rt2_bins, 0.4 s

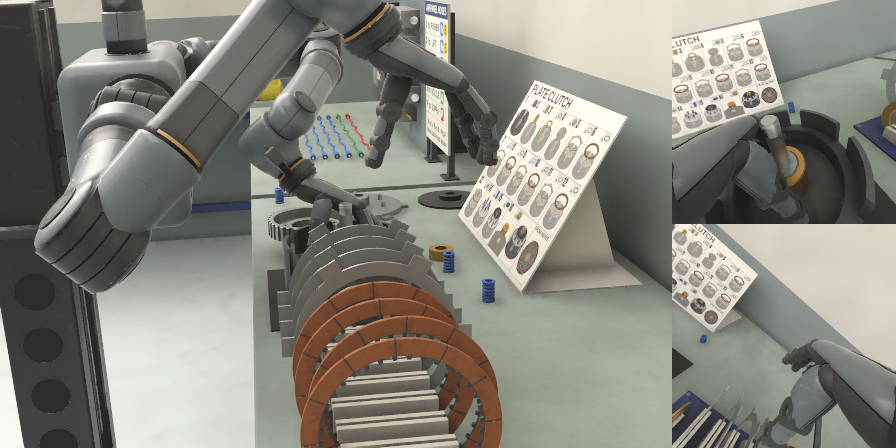R 405 -452 290, 0 0 -100, 100 0 0, 96, tips 17 -13 122, 29 106 124, 6 107 125, -18 107 121. L 356 -121 59, 0 -41 -91, -100 1 0, 96, tips 17 9 123, 29 -104 124, 6 -105 125, -18 -102 122. Base. Camera 181 -1344 493, 13 95 -29, 99 -14 -4

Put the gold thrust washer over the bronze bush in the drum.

0 128 128 128 128 128 128 0 128 128 128 128 128 128 128 128 128 128 128 128 128 128 130 128 128 128 0 128 129 128 128 128 128 128 128 128 128 125 127 128 128 128
